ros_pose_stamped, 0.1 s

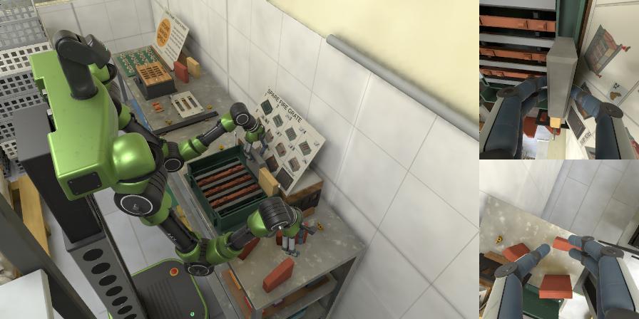R 483 -426 244, 15 -26 -95, -87 -49 0, 27, tips 0 -23 145, 12 22 146, -12 22 146. L 617 63 168, -8 -23 -97, 100 -2 -7, 24, tips 0 21 145, 12 -20 146, -12 -20 146. Base. Camera 26 -853 1247, 34 62 -71, 88 -48 1
right_pose: {position: {x: 0.4834, y: -0.4259, z: 0.2438}, orientation: {x: 0.854, y: -0.498, z: 0.131, w: 0.076}}
right_gripper: {position: 0.0275}
right_thumb: {thumb_x: 0.0000, thumb_y: -0.0226, thumb_z: 0.1453}
right_index: {index_x: 0.0115, index_y: 0.0219, index_z: 0.1461}
right_middle: {middle_x: -0.0115, middle_y: 0.0220, middle_z: 0.1461}
left_pose: {position: {x: 0.6168, y: 0.0634, z: 0.1680}, orientation: {x: 0.704, y: 0.699, z: -0.111, w: 0.057}}
left_gripper: {position: 0.0240}
left_thumb: {thumb_x: 0.0000, thumb_y: 0.0211, thumb_z: 0.1446}
left_index: {index_x: 0.0115, index_y: -0.0200, index_z: 0.1464}
left_middle: {middle_x: -0.0115, middle_y: -0.0200, middle_z: 0.1464}
base: {forward: 0.0000, left: 0.0000, turn_left: 0.000}

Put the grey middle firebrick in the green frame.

right_pose: {position: {x: 0.4831, y: -0.4260, z: 0.2439}, orientation: {x: 0.854, y: -0.498, z: 0.131, w: 0.076}}
right_thumb: {thumb_x: 0.0000, thumb_y: -0.0227, thumb_z: 0.1448}
right_index: {index_x: 0.0115, index_y: 0.0220, index_z: 0.1461}
right_middle: {middle_x: -0.0115, middle_y: 0.0221, middle_z: 0.1460}
left_pose: {position: {x: 0.6172, y: 0.0636, z: 0.1498}, orientation: {x: 0.704, y: 0.699, z: -0.110, w: 0.058}}
left_gripper: {position: 0.0090}
left_thumb: {thumb_x: 0.0000, thumb_y: 0.0004, thumb_z: 0.1361}
left_index: {index_x: 0.0115, index_y: -0.0012, index_z: 0.1387}
left_middle: {middle_x: -0.0115, middle_y: -0.0023, middle_z: 0.1396}
